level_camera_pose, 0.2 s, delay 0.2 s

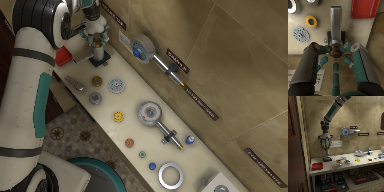R -130 921 668, 0 100 -1, 23 1 97, 47, tips 0 -30 146, 30 -10 147, 19 26 146, -19 26 146, -30 -10 146. Camera 1073, 9 92 39, 100 -10 0
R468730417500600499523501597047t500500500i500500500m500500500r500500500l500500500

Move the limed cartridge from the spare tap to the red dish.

R468732417500600500523500597014t500518500i483506500m489486500r511486500l517506500
